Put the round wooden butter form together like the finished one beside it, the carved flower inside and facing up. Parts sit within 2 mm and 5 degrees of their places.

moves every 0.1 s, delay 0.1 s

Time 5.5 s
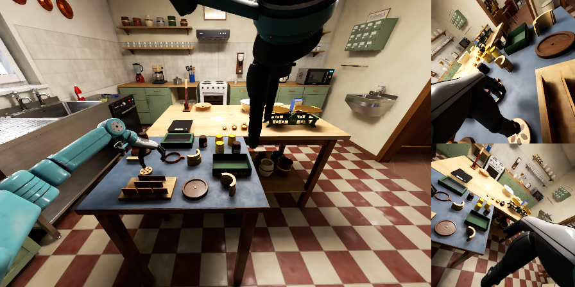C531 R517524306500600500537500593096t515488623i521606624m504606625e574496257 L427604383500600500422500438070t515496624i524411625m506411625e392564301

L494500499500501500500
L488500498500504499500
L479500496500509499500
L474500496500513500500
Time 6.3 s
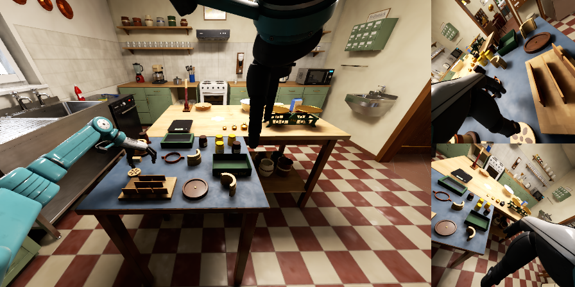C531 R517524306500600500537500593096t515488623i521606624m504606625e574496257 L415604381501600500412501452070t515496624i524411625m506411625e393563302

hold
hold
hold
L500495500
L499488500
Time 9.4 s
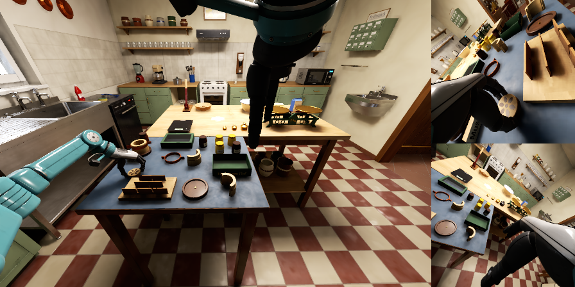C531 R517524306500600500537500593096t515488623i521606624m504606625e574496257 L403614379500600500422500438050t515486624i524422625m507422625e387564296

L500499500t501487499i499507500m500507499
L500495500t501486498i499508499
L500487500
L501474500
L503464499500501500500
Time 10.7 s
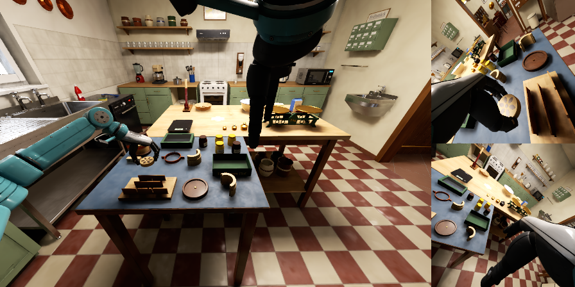C531 R517524306500600500537500593096t515488623i521606624m504606625e574496257 L433591369500600500413500451049t515486624i524422626m507423625e386559296

L554500482500507500500
L554500483500507499500
L555501483500507499500
L554502483500507500500
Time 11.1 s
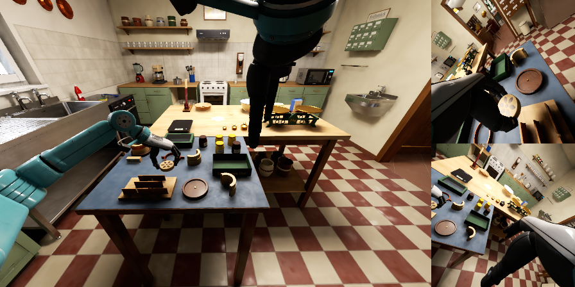C531 R517524306500600500537500593096t515488623i521606624m504606625e574496257 L456591361500600500408500461049t515486624i524422626m507423625e392564301

L550511484500507500500
L543522486500506499500e519513510
L529532491500505499500
L515535495500504499500
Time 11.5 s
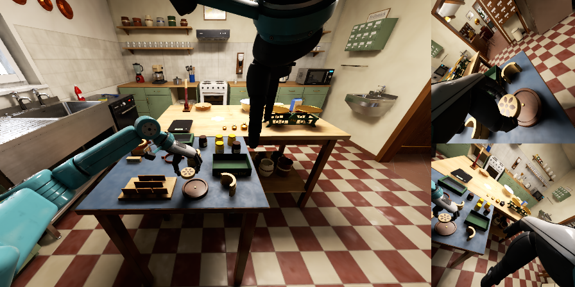C531 R517524306500600500537500593096t515488623i521606624m504606625e573496257 L476598355500600500405500469049t515486624i524422626m507423625e400569306

L505529498500503500500
L501519499
L500509500
hold
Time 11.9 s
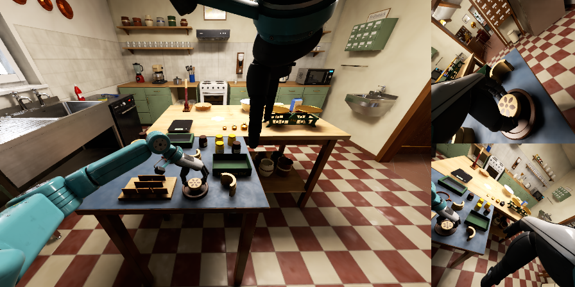C531 R517524306500600500537500593096t515488623i521606624m504606625e574496257 L478608354500600500404500473049t515486624i524422626m507423625e401573305

hold
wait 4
L500501501
L500502501
L500503501
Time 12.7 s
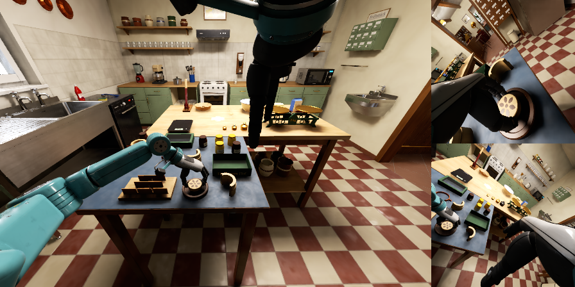C531 R517524306500600500537500593096t515488623i521606624m504606625e574496257 L478609354500600501404500473049t515486624i524422626m507423625e401573304

L500504500
L500504500
L500504500
L499504500
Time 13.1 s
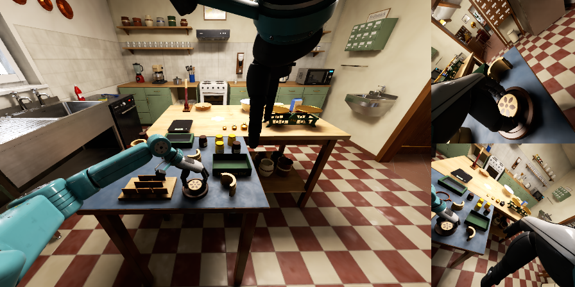C531 R517524306500600500537500593096t515488623i521606624m504606625e574496257 L478610354500600501404500473049t515486624i524422626m507423625e401574304

L499505500
L500503500
hold
hold
hold
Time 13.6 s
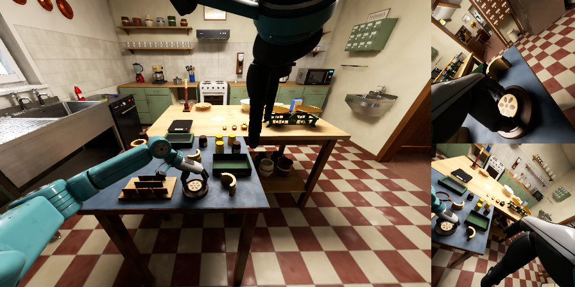C531 R517524306500600500537500593096t515488623i521606624m504606625e574496257 L478612354500600501404500473049t515487624i524422626m507423625e401574304

hold
L500500500t500493499i500503499m500503499
Lt500499500i500501500m500501500
L500499500t500501500i500499500m500499500
Lt500501500i500498500m500498500
Lt500502500i500498500m500497500
Lt500502500i500497500m500497500
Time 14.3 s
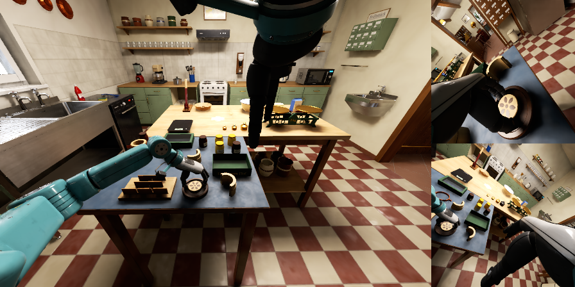C531 R517524306500600500537500593096t515488623i521606624m504606625e574496257 L478611354500600501404500473054t515489624i524420625m507420626e401574304

Lt500503500i500496500m500496500
Lt500501500m500496500
L500496500
L500490500
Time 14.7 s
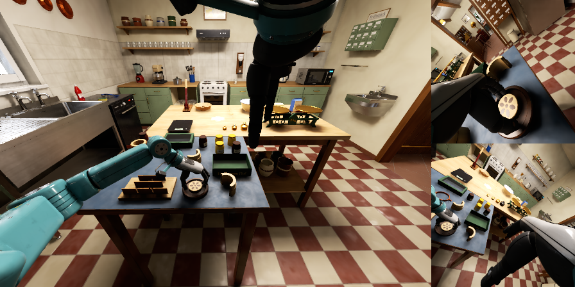C531 R517524306500600500537500593096t515488623i521606624m504606625e574496257 L478611354500600501404500473060t515491624i524416625m507416626e401574304

L501479500
L502469500t500497500i500502500m500502500
L513462501t500492500i500507500m500508500
L527462502500499500500t500487500i500512500m500512500
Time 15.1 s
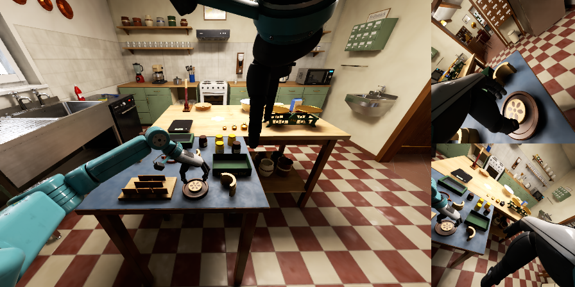C531 R517524306500600500537500593096t515488623i521606624m504606625e574496257 L480599354500600501404500473054t515488624i524419625m507419626e403570307

L541474502t500488500i500512500m500512500
L551488503499499500500t500490500i500505500m500506500
L555497503t500498500i500505500m500505500
L555500504500499499500t500497500
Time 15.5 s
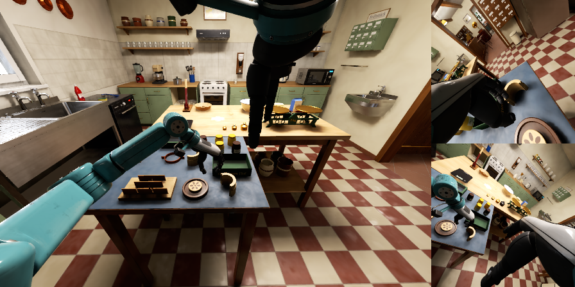C531 R517524306500600500537500593096t515488623i521606624m504606625e574496257 L500592355499600499404499471031t515476624i524430626m507430626e421569316

L548503503t500499499i500502499m500502499
L540507502501499499500t500499500i500501500m500501500
L525510501t500499500i500501500m500502500
L511512501t500494499i499504500m500504499
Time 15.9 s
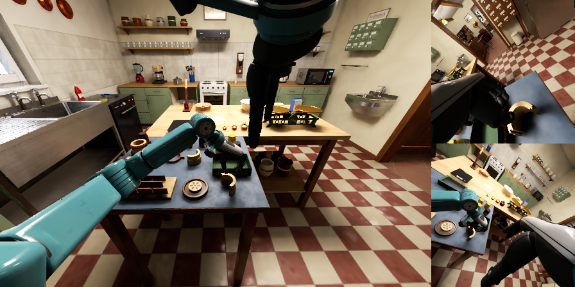C531 R517524306500600500537500593096t515488623i521606624m504606625e573496257 L517594356500600500404500470028t515475624i524432625m507433625e435570318

L501509501t500499500i500501500m499500500
L500504500500500500500i500499500m500499500
hold
hold
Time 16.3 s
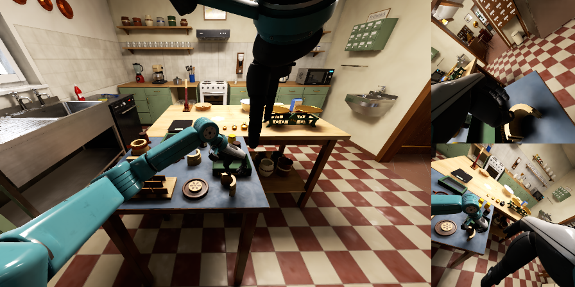C531 R517524306500600500537500593096t515488623i521606624m504606625e574496257 L518597356500600500405500470025t515473624i524433625m506433625e435571318

hold
L499504500e497498500
L499509499
L499515500
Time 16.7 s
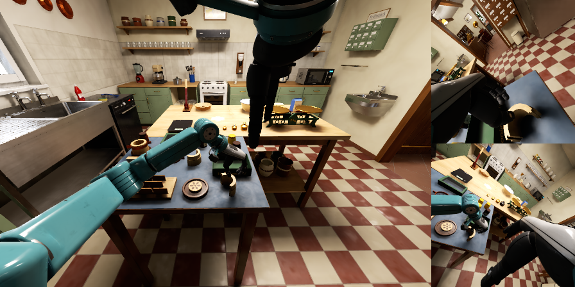C531 R517524306500600500537500593096t515488623i521606624m504606625e574496257 L517598356500600500405500470026t515473624i524433625m507433625e434571318

L499519500t500498500i500502500m500503500
L499518500t500496500i500504500m500505500
L500512500t500496500i500504500
L500506500t500496500i500505500m500505500
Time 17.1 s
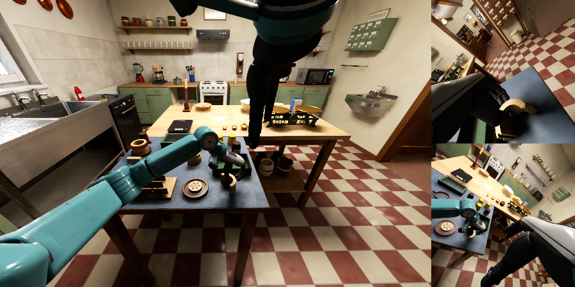C531 R517524306500600500537500593096t515488623i521606624m504606625e574496257 L517605356500600500405500470019t515470624i524436625m507437625e433574316

Lt500497500i500505500m500505500
Lt500497500i500505500m500505500
L500500500t500497500i500505500m500505500
Lt500496500i500505500m500505500
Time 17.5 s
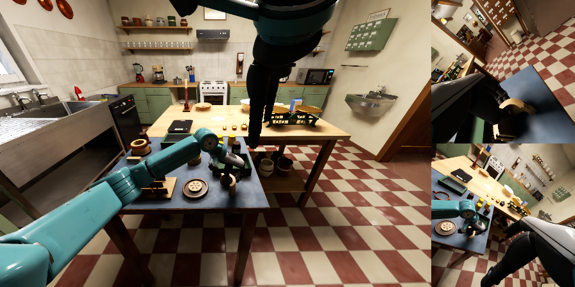C531 R517524306500600500537500593096t515488623i521606624m504606625e574496257 L517606356500600500405500470010t516467624i524442625m507443625e433574316

Lt500501500i500505500m499500500
L500499500t500499499i500501499m500501499
L500495500t500494498i499501499m500503498
L500489500500499500500t501489497i499503498m500505498
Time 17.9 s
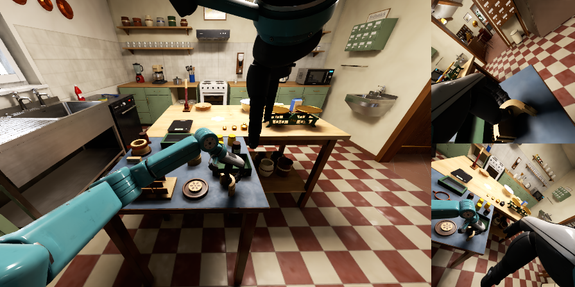C531 R517524306500600500537500593096t515488623i521606624m504606625e574496257 L517605356500600500405500470008t515467624i524444625m507444625e434574316

L500478500500498500500t501488497i499504499m499505498
L499469500500496500500
L496466501500491500500
L492468502500485500500t500491497i499505498m500505498
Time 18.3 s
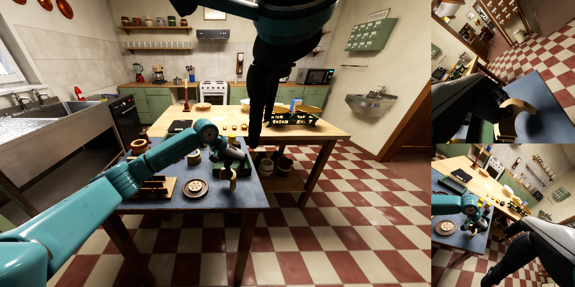C531 R517524306500600500537500593096t515488623i521606624m504606625e574496257 L516594356500600500407500463007t516465624i524443626m506444625e433569318

L487472503500482500500
L482477504500481500500
L476484505500481500500
L473490505500482500500
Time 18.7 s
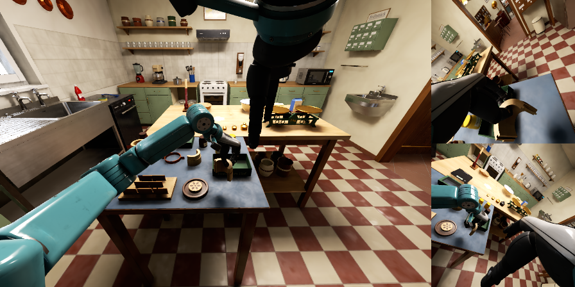C531 R517524306500600500537500593096t515488623i521606624m504606625e574496257 L509584358500600500420501440007t515466624i524444625m506444625e429566319

L471495506500482500500
L470499507500482500500
L470500507499481500500
L470500506499481500500
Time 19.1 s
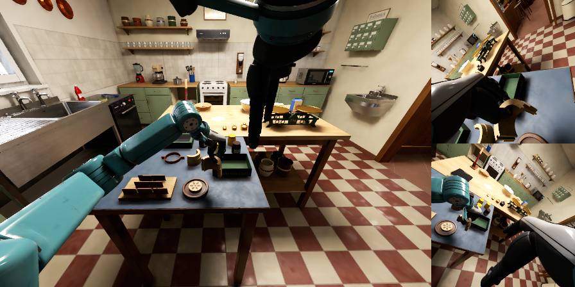C531 R517524306500600500537500593096t515488623i521606624m504606625e574496257 L497583361501600500440501420007t515466624i524444625m506444625e420566317

L471502506500482501500
L471506506500482501500
L474511506500482500500e484501494
L477517505500482500500
